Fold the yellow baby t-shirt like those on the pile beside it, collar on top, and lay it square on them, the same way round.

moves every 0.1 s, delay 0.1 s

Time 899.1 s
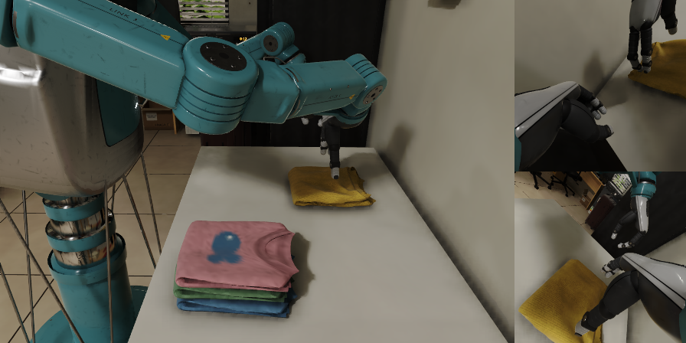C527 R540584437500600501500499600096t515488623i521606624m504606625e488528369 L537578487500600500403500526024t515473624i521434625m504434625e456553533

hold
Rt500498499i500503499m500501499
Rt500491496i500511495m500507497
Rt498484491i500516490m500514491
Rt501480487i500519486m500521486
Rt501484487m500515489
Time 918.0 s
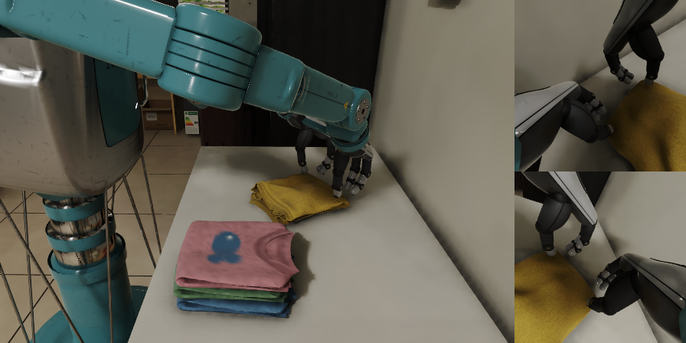C527 R545594422487599504573507568026t515526624i521567625m504567625e489518355 L533594446495599487403492479024t515473624i521434625m504434625e464560501

R500507500 L500508500
R500507500 L500506500
L500503500
L500501500
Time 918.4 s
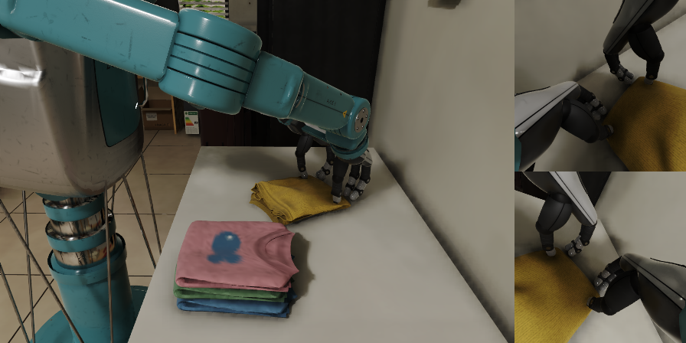C527 R546596422487599504572507569026t515526624i521567625m504567625e489519356 L533596446495599487403492479024t515473624i521434625m504434625e463560501

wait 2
R500501500 L500501500
R499502500 L500502500
R499503500 L500503500
R499504500 L500503499
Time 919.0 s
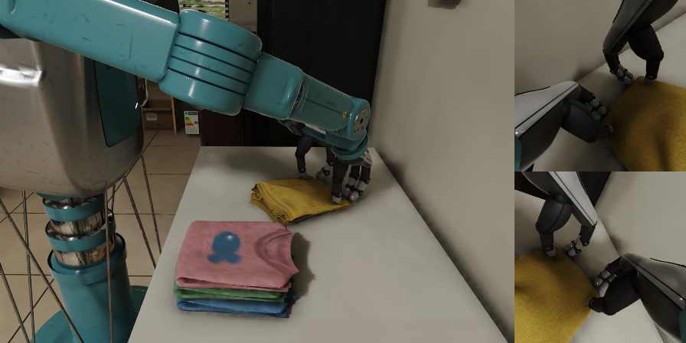C527 R545597422487599504573507568026t515526624i521567625m504567625e489519356 L533597446495599487403492479024t515473624i521434625m504434625e463560501

R500504500 L500503499
R500504500 L500503500
R500504500 L500503500
L500503500
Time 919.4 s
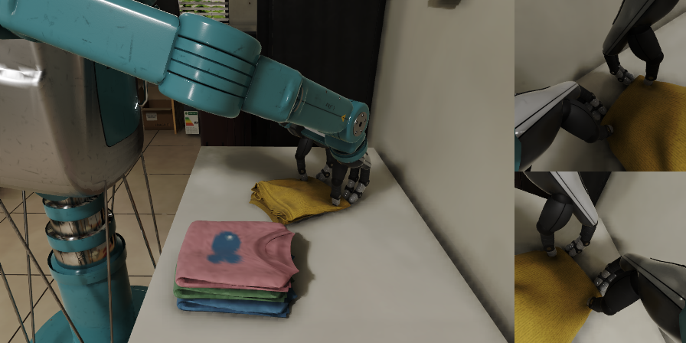C527 R545598422487599504573507568026t516526624i521567625m504567625e489520356 L533598446495599487403492479024t515473624i521434625m504434625e463560501

R499503500t499500500
hold
L500503500
Rt500500501
R500504500
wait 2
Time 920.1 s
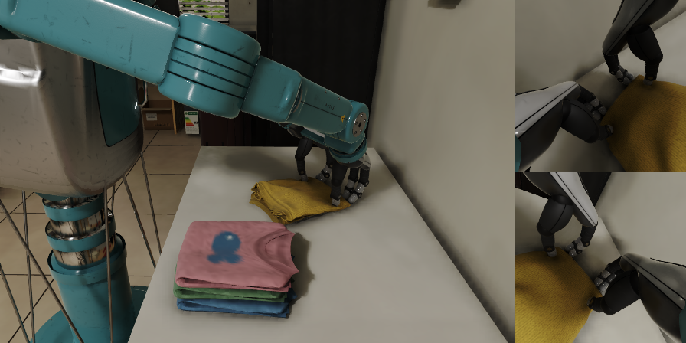C527 R545598422487599503573507568026t515526625i521567625m504567625e489520357 L533598446495599487403492479024t515472624i521434625m504434625e463561501

hold
R499504499t500506500i500497501m500495500 Lt500496500i500505500m500504500
R498504498t500507500 L499503499
R498504498i500495500m500495500 L498503499t500496500i500505500m500504500
R498503498t500507500i500493500m500495500 L497503500t500496500i500506500m500504500
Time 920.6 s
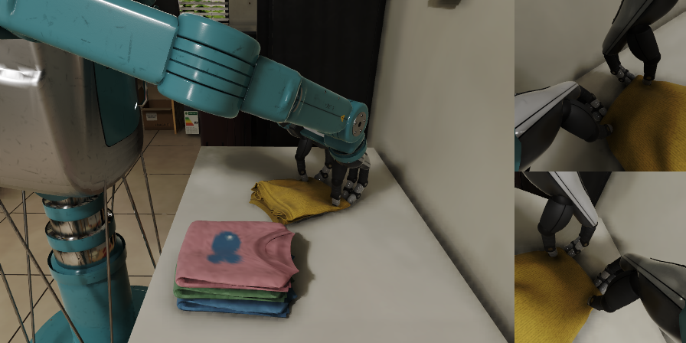C527 R545598422487599503573507568019t515530625i521564626m504563625e489520356 L532598445495599487403492479017t515470624i521438626m504438625e462561501

Rt500502499i500493499m500495500 L498503500t500496500i500506500m500504500
R498504498i500493500m500494500 L498503500t500496500i500506499m500504500
R498504498i500492499m500494500 L497503499t500496500i500507499m500504500
R498503498m500494500 Lt500495500i500507499m500505500
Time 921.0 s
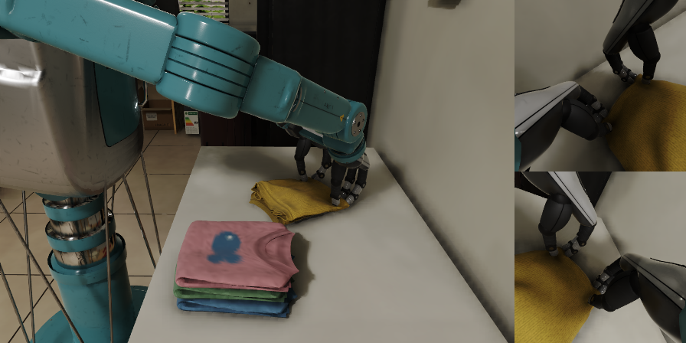C527 R544598421487599504573507568011t515531624i521557626m504557626e488520355 L531598445495599486403492479010t515467624i521442626m504442625e462561501

R498503497i500493499m500494499 L497504500t500495500m500505500
R498504497i500494499m500494499 L497504500t500494500i500507499m500505500
R498504497i500494499m500494499 L497504500t500499500i500507499m501506500
Ri500494499m500495500 Lm501507499
